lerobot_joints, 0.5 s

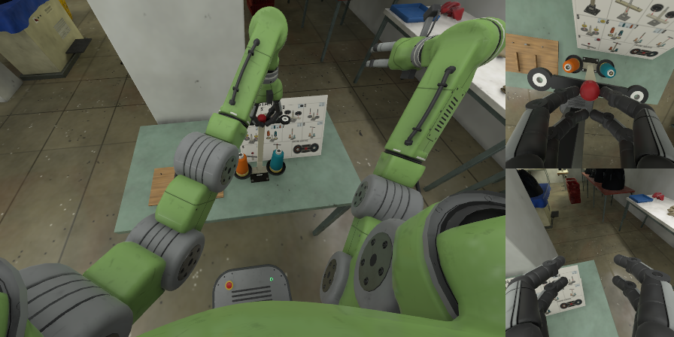R joints 34 -1 94 43 48 -96 104, 622 -470 530, 83 -18 -53, -21 -98 0, 71, tips 19 -43 146, 18 44 146, -18 44 147, -18 -44 147. L joints -32 44 53 20 74 -163 -158, 564 -103 386, 0 0 -100, 11 -99 0, 28, tips 19 22 147, 18 -23 147, -18 -8 142, -18 8 142. Torso joints 764. Base. Camera 103 -11 837, 53 -6 -85, -12 -99 0
{"right_j1.pos": 34.3, "right_j2.pos": -1.0, "right_j3.pos": 94.3, "right_j4.pos": 43.0, "right_j5.pos": 48.0, "right_j6.pos": -96.4, "right_j7.pos": 103.8, "right_grip.pos": 56, "right_thumb_x.pos": 18.6, "right_thumb_y.pos": -43.4, "right_thumb_z.pos": 146.4, "right_index_x.pos": 18.4, "right_index_y.pos": 43.6, "right_index_z.pos": 146.3, "right_middle_x.pos": -18.4, "right_middle_y.pos": 43.7, "right_middle_z.pos": 146.5, "right_ring_x.pos": -18.4, "right_ring_y.pos": -43.6, "right_ring_z.pos": 146.7, "left_j1.pos": -31.8, "left_j2.pos": 44.4, "left_j3.pos": 53.4, "left_j4.pos": 20.0, "left_j5.pos": 73.7, "left_j6.pos": -163.2, "left_j7.pos": -158.1, "left_grip.pos": 23, "left_thumb_x.pos": 18.7, "left_thumb_y.pos": 21.9, "left_thumb_z.pos": 146.7, "left_index_x.pos": 18.4, "left_index_y.pos": -22.5, "left_index_z.pos": 146.7, "left_middle_x.pos": -18.4, "left_middle_y.pos": -8.1, "left_middle_z.pos": 142.2, "left_ring_x.pos": -18.4, "left_ring_y.pos": 7.9, "left_ring_z.pos": 142.1, "t1.pos": 764.3, "forward.pos": 0.0, "left.pos": 0.0, "turn_left.pos": 0.0}

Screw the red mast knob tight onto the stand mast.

{"right_j1.pos": 34.3, "right_j2.pos": -1.0, "right_j3.pos": 94.3, "right_j4.pos": 43.0, "right_j5.pos": 48.0, "right_j6.pos": -96.4, "right_j7.pos": 103.8, "right_grip.pos": 56, "right_thumb_x.pos": 18.6, "right_thumb_y.pos": -43.3, "right_thumb_z.pos": 146.3, "right_index_x.pos": 18.4, "right_index_y.pos": 43.9, "right_index_z.pos": 146.3, "right_middle_x.pos": -18.4, "right_middle_y.pos": 44.0, "right_middle_z.pos": 146.6, "right_ring_x.pos": -18.4, "right_ring_y.pos": -43.9, "right_ring_z.pos": 146.7, "left_j1.pos": -32.5, "left_j2.pos": 47.9, "left_j3.pos": 53.9, "left_j4.pos": 12.4, "left_j5.pos": 62.5, "left_j6.pos": -150.9, "left_j7.pos": -128.7, "left_grip.pos": 33, "left_thumb_x.pos": 18.7, "left_thumb_y.pos": 29.6, "left_thumb_z.pos": 146.7, "left_index_x.pos": 18.4, "left_index_y.pos": -28.9, "left_index_z.pos": 146.7, "left_middle_x.pos": -18.4, "left_middle_y.pos": -26.8, "left_middle_z.pos": 146.5, "left_ring_x.pos": -18.4, "left_ring_y.pos": 27.5, "left_ring_z.pos": 146.6, "t1.pos": 764.3, "forward.pos": 0.1, "left.pos": 0.1, "turn_left.pos": 0.0}
